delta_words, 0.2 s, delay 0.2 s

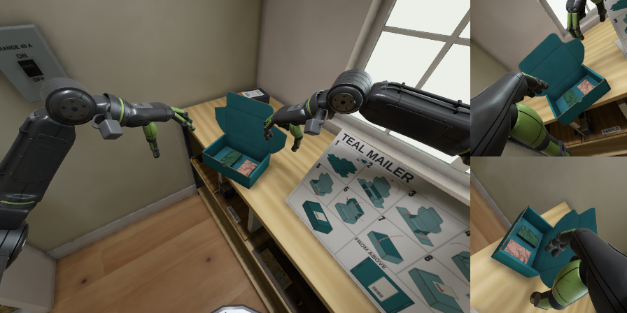R 136 349 424, 4 99 14, -78 -6 62, 69, tips 15 5 124, 24 89 125, 7 88 125, -10 40 66, -22 39 59. L -164 315 389, 19 97 18, -69 26 -67, 96, tips 15 12 123, 21 -106 124, 4 -106 125, -12 -107 122, -27 -101 104. Base. Camera 1441, 0 70 72, 100 0 0

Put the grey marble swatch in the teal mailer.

R right 67 up 53 near 53 cw 1 tipright 1 open 1t500500500i500500500m500500500r500500500l500500500 L right 0 tipaway 0t500500500i500500499m500500500r500500500l499497498 B500500500
